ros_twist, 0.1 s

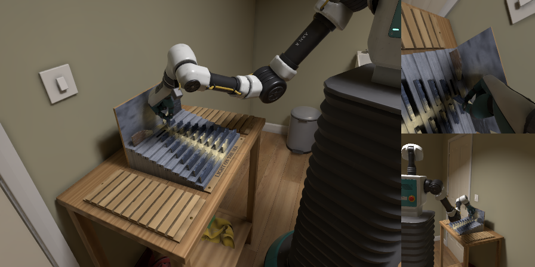R 460 -475 981, -32 -22 -92, 80 -58 -14, 0, tips 15 39 125, 16 55 126, 6 44 65, -10 43 58, -22 41 52. Base. Camera 750 222 1354, -44 -74 -52, -84 54 -6

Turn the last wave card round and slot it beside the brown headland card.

twist: {linear: {x: 0.063, y: 0.010, z: 0.017}, angular: {x: -0.31, y: -0.52, z: -1.07}}
gripper: {position: 0.000}
thumb: {thumb_x: 0.000, thumb_y: 0.000, thumb_z: 0.000}
index: {index_x: 0.000, index_y: 0.000, index_z: 0.000}
middle: {middle_x: 0.000, middle_y: 0.000, middle_z: 0.000}
ring: {ring_x: 0.000, ring_y: 0.000, ring_z: 0.000}
little: {little_x: 0.000, little_y: 0.000, little_z: 0.000}
cmd_vel: {linear: {x: 0.000, y: 0.000}, angular: {z: 0.00}}
